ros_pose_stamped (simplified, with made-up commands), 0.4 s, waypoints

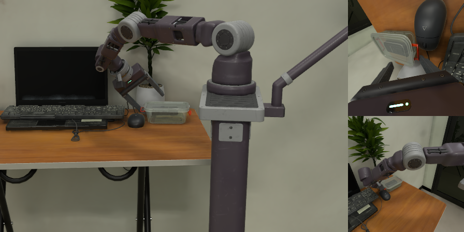R 605 275 67, 48 -51 -71, -6 79 -61, 85. Camera -1373 26 558, 96 8 -27, 9 -100 1
pose: {position: {x: 0.6055, y: 0.2755, z: 0.0666}, orientation: {x: -0.110, y: 0.918, z: -0.307, w: 0.226}}
gripper: {position: 0.0846}

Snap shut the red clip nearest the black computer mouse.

pose: {position: {x: 0.6063, y: 0.2754, z: 0.0847}, orientation: {x: -0.110, y: 0.918, z: -0.307, w: 0.226}}
gripper: {position: 0.0845}
